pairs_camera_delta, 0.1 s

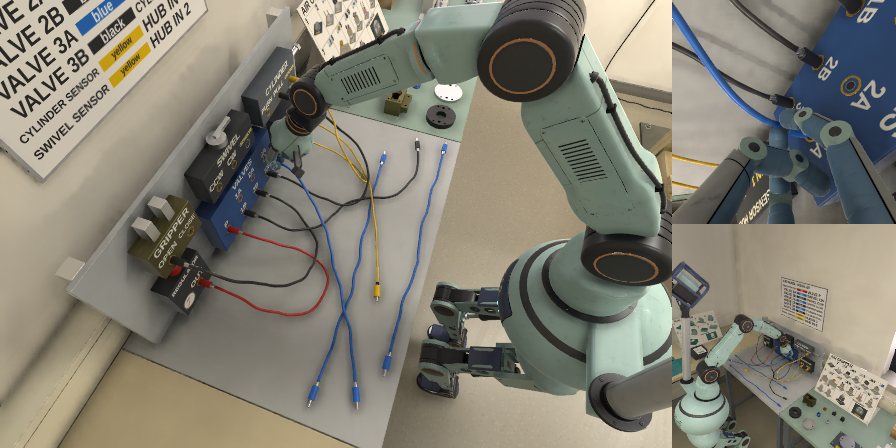R -134 -149 881, -40 34 85, -85 -48 -20, 15, tips 0 28 100, 11 -3 146, -6 -2 144. Base. Camera 787, 1 -51 -86

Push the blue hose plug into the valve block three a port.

position x=-12 y=-4 z=+1 rotation rx=+0.2 ry=-0.2 rz=+0.1 grip=-12 index index_x=-13 index_y=+2 index_z=-4 middle middle_x=+19 middle_y=+1 middle_z=-10 | base forward=+0 left=+0 turn_left=+0.0
